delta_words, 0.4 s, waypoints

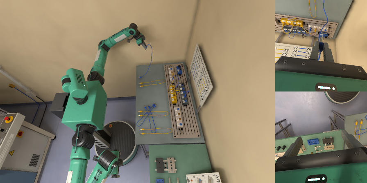R -229 925 98, 0 100 0, 0 0 100, 110. L -32 863 1063, 44 90 -3, 6 0 100, 13. Base. Camera 1298, -10 83 55, 99 12 0

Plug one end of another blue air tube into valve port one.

R right 0 L up 93 away 7 tipnear 1 ccw 2 tipright 17 close 13 B500500500
